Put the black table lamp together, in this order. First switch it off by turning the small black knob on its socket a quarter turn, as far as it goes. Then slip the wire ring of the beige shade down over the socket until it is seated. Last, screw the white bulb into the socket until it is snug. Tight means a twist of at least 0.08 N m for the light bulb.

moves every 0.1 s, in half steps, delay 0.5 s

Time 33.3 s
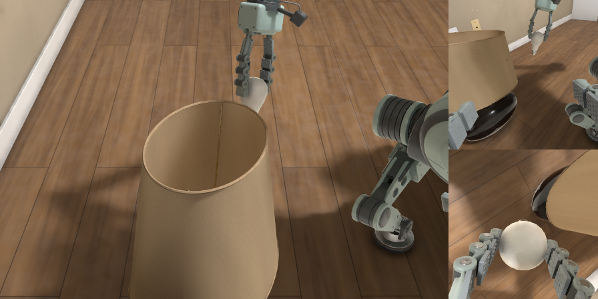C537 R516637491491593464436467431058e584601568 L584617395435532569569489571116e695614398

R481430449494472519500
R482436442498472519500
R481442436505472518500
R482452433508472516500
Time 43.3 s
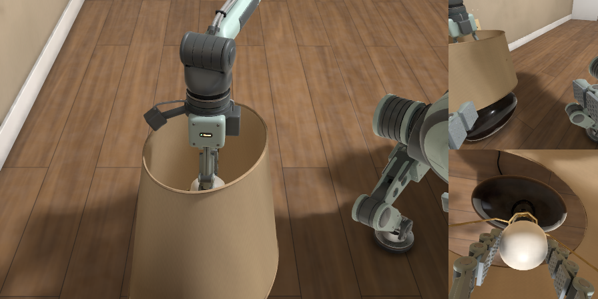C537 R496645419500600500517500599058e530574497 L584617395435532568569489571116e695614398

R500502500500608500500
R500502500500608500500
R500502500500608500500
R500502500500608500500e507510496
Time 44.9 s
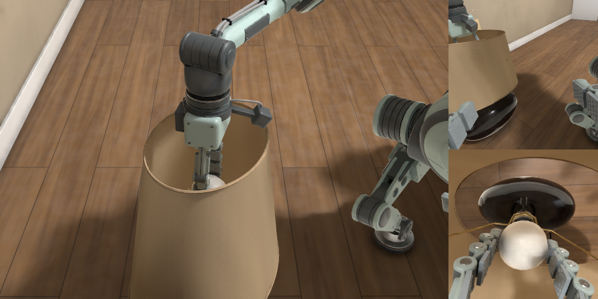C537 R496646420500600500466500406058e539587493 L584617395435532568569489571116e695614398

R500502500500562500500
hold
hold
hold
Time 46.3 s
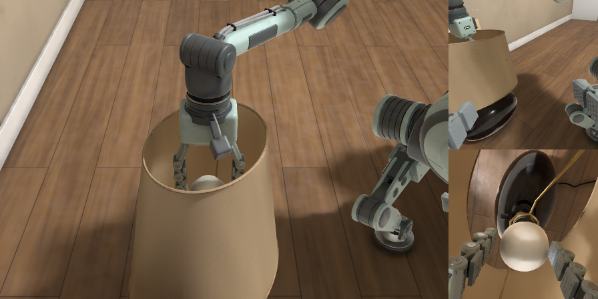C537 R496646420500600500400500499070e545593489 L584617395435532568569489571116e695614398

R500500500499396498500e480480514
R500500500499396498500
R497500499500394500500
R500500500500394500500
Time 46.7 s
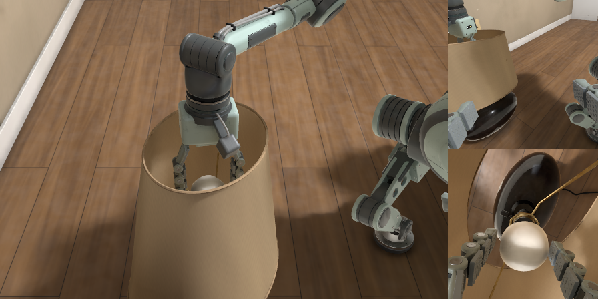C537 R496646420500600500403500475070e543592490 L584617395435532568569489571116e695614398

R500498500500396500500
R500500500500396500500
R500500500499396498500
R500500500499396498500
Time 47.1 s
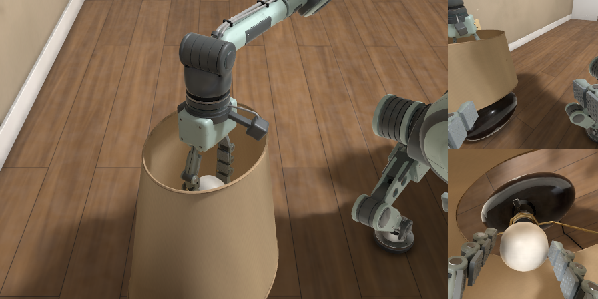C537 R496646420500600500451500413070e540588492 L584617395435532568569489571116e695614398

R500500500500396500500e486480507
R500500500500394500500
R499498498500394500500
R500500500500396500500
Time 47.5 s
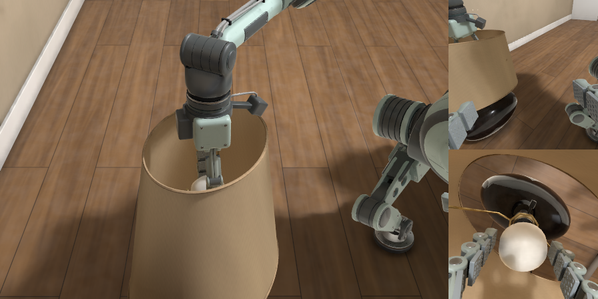C537 R496646420500600500529500404070e537585494 L584617395435532568569489571116e695614398

R498500501500396500500
R498500501500396500500
R500500500500396500500
R500498500500394500500
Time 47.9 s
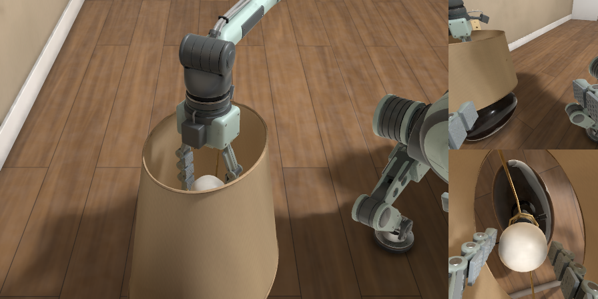C537 R496646419500600500589500455070e534581495 L584617395435532568569489571116e695614398

R500498500500394500500
R500500500500396500500
R500500500500396500500e491484505
R500500500500394500500
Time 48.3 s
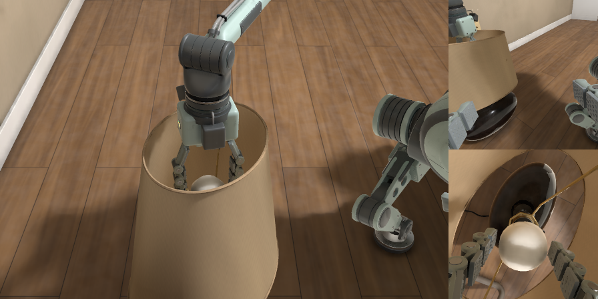C537 R496646420500600500594500533070e532578496 L584617395435532568569489571116e695614398

R500500500500394500500
R502500499499396498500
R500498500500420500500
R500500500500462500500
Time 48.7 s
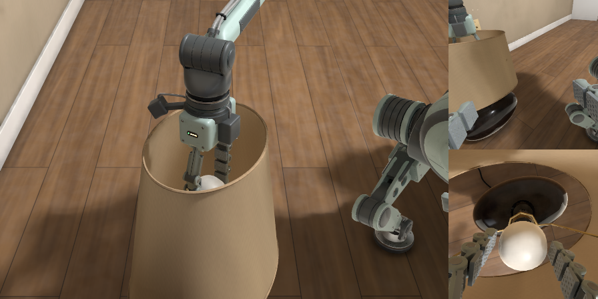C537 R496646419500600500541500591070e531576496 L584617395435532568569489571116e695614398

R500500500
hold
R500500500500500500484
hold
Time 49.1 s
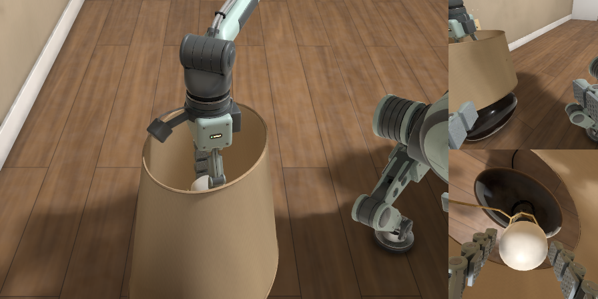C537 R496646419500600500463500593070e529573497 L584617395435532568569489571116e695614398

hold
hold
hold
hold
hold
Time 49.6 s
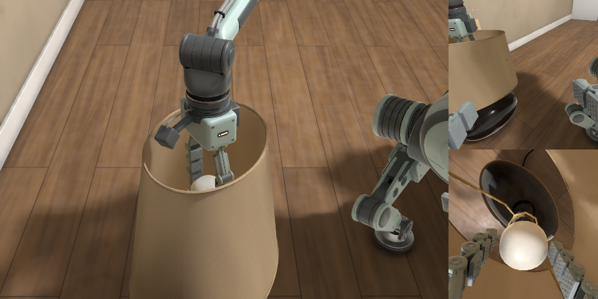C537 R496646419500600500447500585070e529573497 L584617395435532568569489571116e695614398

hold
R500500500500500500495
hold
hold
R500502500500546500500
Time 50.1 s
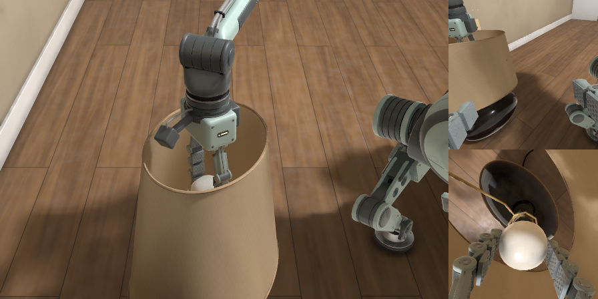C537 R496646420500600500447500585058e529573497 L584617395435532568569489571116e695614398

R500502500500590500500
R500504500500604500500e504508500
R500504500500604500500
R500504500500604500500
R500504500500606500500
R501506502500606500500
R501506502500604500500
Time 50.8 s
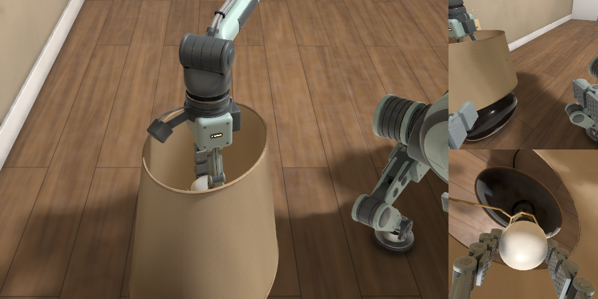C537 R496646419500600500479500598058e530574497 L584617395435532568569489571116e695614398

R501506502500604500500
R501508502500606500500e506510499
R501508502500606500500
R501508502500604500500
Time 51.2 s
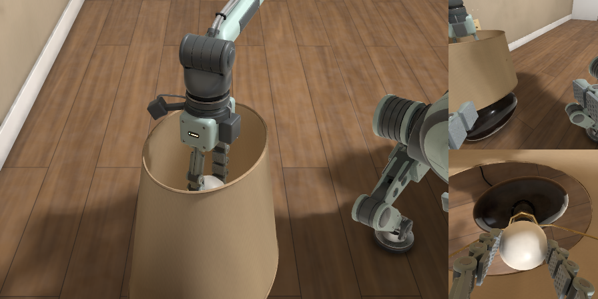C537 R496646419500600500556500583058e531576496 L584617395435532568569489571116e695614398

R501510502500604500500
R501510502502606499500
R501510502502606499500
R503510501500604500500
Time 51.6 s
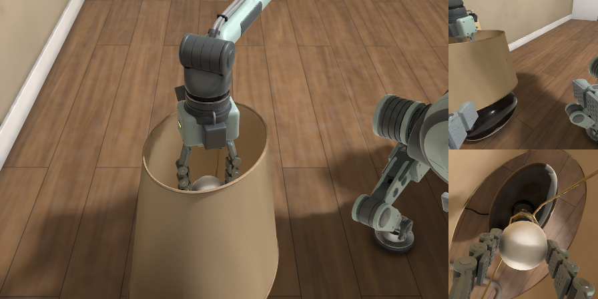C537 R496646419500600500599500517058e533579496 L584617395435532568569489571116e695614398

R503512501500604500500e510516497
R503512501500606500500e510514497
R503512501499606498500
R503512501499604498500
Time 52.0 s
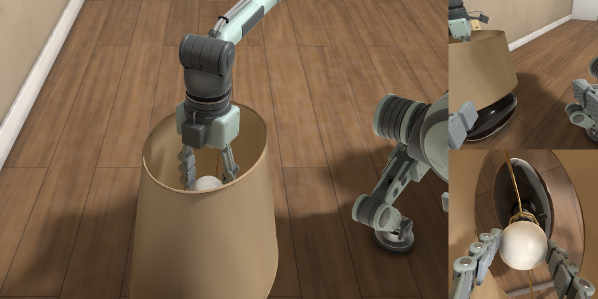C537 R495646419500600500580500440058e535582495 L584617395435532568569489571116e695614398

R503512501499604498500
R503512501500606500500
R503512501500606500500
R503512501500604500500
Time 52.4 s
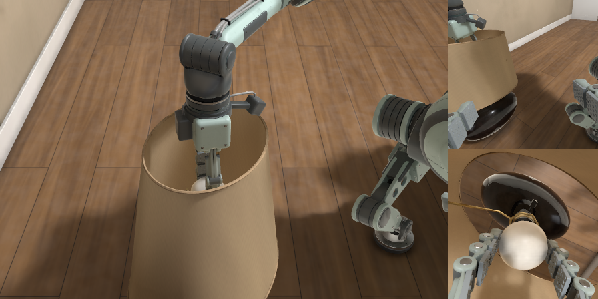C537 R495646419499600500513500401058e537585494 L584617395435532568569489571116e695614398

R502512499500604500500e516516492
R502510499500598500500e514514493
R502508499500562500500e512510496
R501504502
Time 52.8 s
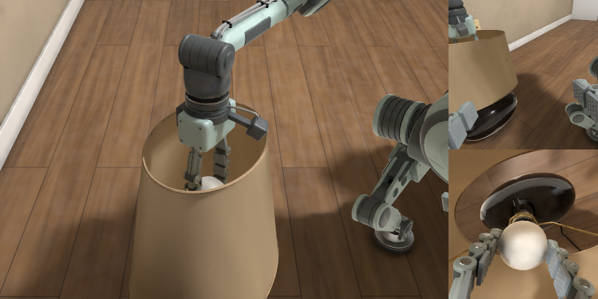C537 R495646420500600500437500422058e540589492 L584617395435532568569489571116e695614398

R499502503500504500500
hold
hold
R501502502500500500514
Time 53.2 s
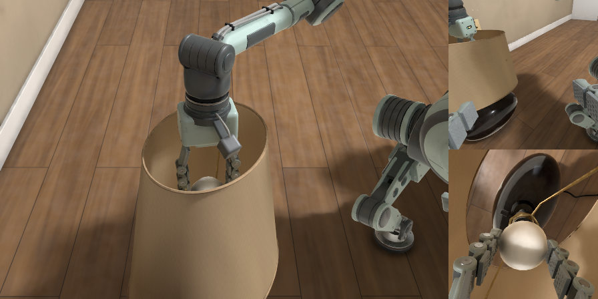C537 R496647419500600500401500489058e544592489 L584617395435532568569489571116e695614398

hold
hold
hold
hold
hold
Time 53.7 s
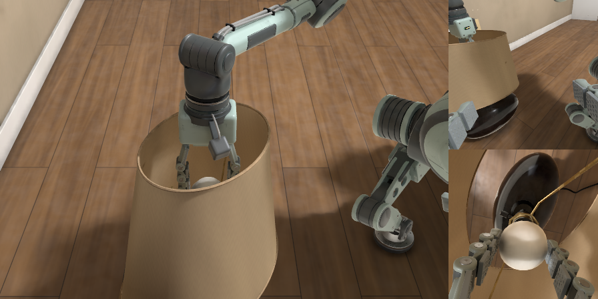C537 R496647419500600500400500499058e544592489 L584617395435532568569489571116e695614398

R499482498497498504500
R499450498493498508500
R497422499487498513500
R496408497480496519500
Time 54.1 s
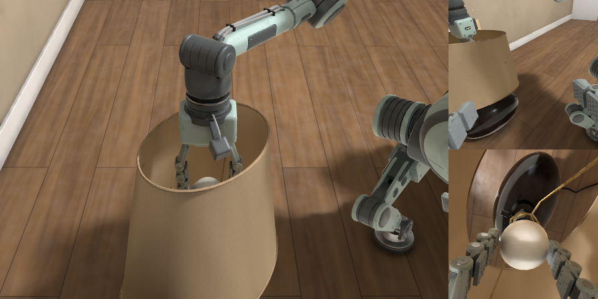C537 R496647420500600500400500499068e544593489 L584617395435532568569489571116e695614398

R498404496478496522500
R498406496477498525500e495504543
R498406496478502527500e495500538
R499404498480504526500
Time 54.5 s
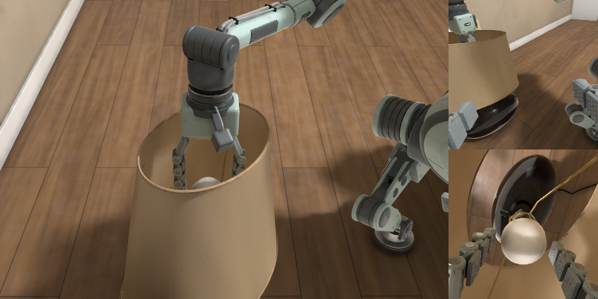C537 R496642419497600497400497498072e544593492 L584617395435532568569489571116e695614398

R497406499482504522500
R498416501488504515500
R499440498493502508500
R499474498497500504500
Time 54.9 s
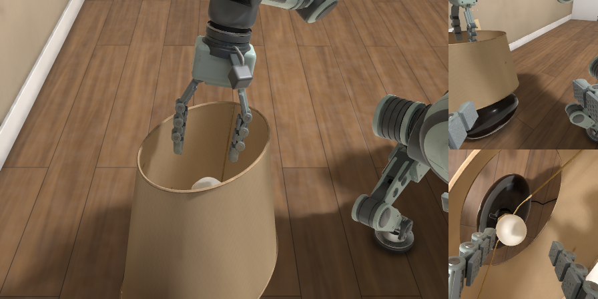C537 R495621419480596481402479498072e543595501 L584617395435532569569489571116e695614398

hold
R500502500500500500500
hold
hold
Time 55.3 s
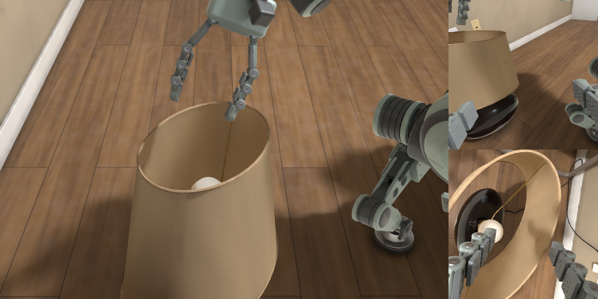C537 R495600419463588469407463505072e541594505 L584617395435532569569489571116e695614398

hold
hold
hold
hold
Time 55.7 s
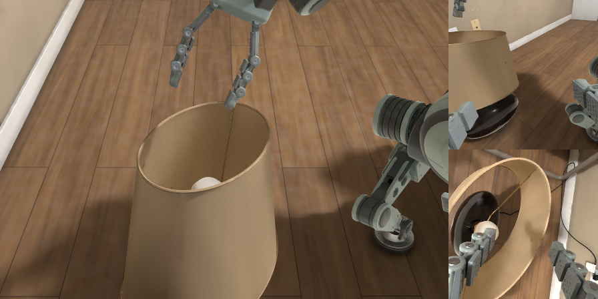C537 R495597419462587468408461505072e541593504 L584617395435532568569489571116e695614398

hold
hold
hold
hold
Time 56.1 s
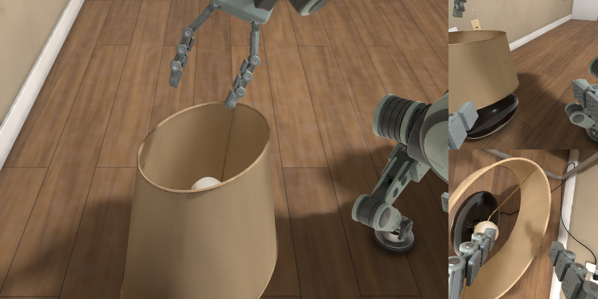C537 R495597419462587468408461505072e541593504 L584617395435532568569489571116e695614398

hold
hold
hold
hold
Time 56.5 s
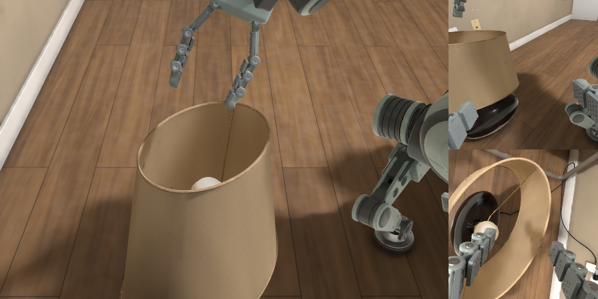C537 R495597419462587468408461505072e541593504 L584617395435532568569489571116e695614398

done
